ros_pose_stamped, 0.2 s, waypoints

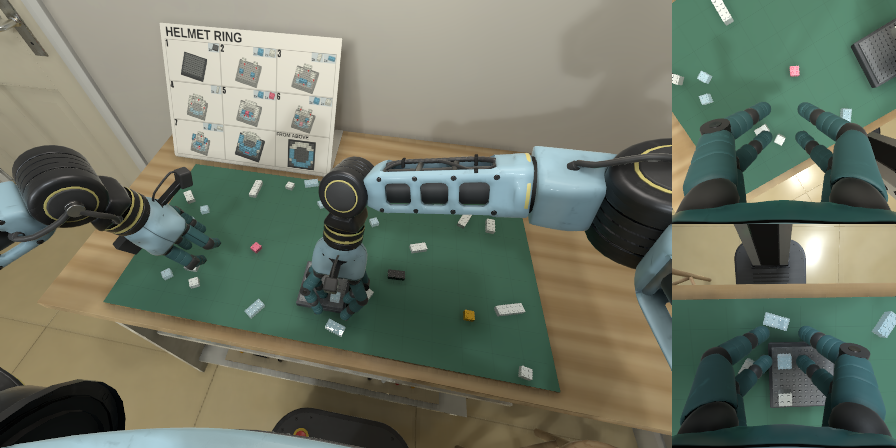R 328 54 847, -36 4 -93, 2 100 3, 29, tips 19 -23 131, 19 23 131, -19 22 131, -19 -22 131. L 367 296 909, 32 -20 -93, -53 -85 0, 27, tips 19 22 131, 19 -21 131, -19 -21 131, -19 21 131. Base. Head 10 53. Camera 125 15 1352, 59 10 -80, 17 -98 0
right_pose: {position: {x: 0.3276, y: 0.0537, z: 0.8469}, orientation: {x: -0.009, y: -0.982, z: -0.016, w: 0.186}}
right_gripper: {position: 0.0292}
right_thumb: {thumb_x: 0.0186, thumb_y: -0.0226, thumb_z: 0.1314}
right_index: {index_x: 0.0186, index_y: 0.0228, index_z: 0.1311}
right_middle: {middle_x: -0.0186, middle_y: 0.0219, middle_z: 0.1308}
right_ring: {ring_x: -0.0186, ring_y: -0.0218, ring_z: 0.1310}
left_pose: {position: {x: 0.3667, y: 0.2960, z: 0.9088}, orientation: {x: 0.944, y: -0.269, z: 0.183, w: 0.054}}
left_gripper: {position: 0.0270}
left_thumb: {thumb_x: 0.0186, thumb_y: 0.0218, thumb_z: 0.1309}
left_index: {index_x: 0.0186, index_y: -0.0214, index_z: 0.1313}
left_middle: {middle_x: -0.0186, middle_y: -0.0214, middle_z: 0.1313}
left_ring: {ring_x: -0.0186, ring_y: 0.0214, ring_z: 0.1312}
base: {forward: 0.0000, left: 0.0000, turn_left: 0.000}
head: {pan: 0.175, tilt: 0.932}

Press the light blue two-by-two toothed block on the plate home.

right_pose: {position: {x: 0.3280, y: 0.0524, z: 0.8544}, orientation: {x: -0.009, y: -0.982, z: -0.017, w: 0.186}}
right_gripper: {position: 0.0276}
right_thumb: {thumb_x: 0.0186, thumb_y: -0.0216, thumb_z: 0.1314}
right_index: {index_x: 0.0186, index_y: 0.0219, index_z: 0.1311}
right_middle: {middle_x: -0.0186, middle_y: 0.0220, middle_z: 0.1307}
right_ring: {ring_x: -0.0186, ring_y: -0.0221, ring_z: 0.1314}
left_pose: {position: {x: 0.3667, y: 0.2959, z: 0.9088}, orientation: {x: 0.944, y: -0.269, z: 0.183, w: 0.054}}
left_gripper: {position: 0.0273}
left_thumb: {thumb_x: 0.0186, thumb_y: 0.0216, thumb_z: 0.1313}
left_index: {index_x: 0.0186, index_y: -0.0218, index_z: 0.1313}
left_middle: {middle_x: -0.0186, middle_y: -0.0218, middle_z: 0.1313}
left_ring: {ring_x: -0.0186, ring_y: 0.0218, ring_z: 0.1313}
base: {forward: -0.0001, left: -0.0002, turn_left: 0.000}
head: {pan: 0.177, tilt: 0.932}
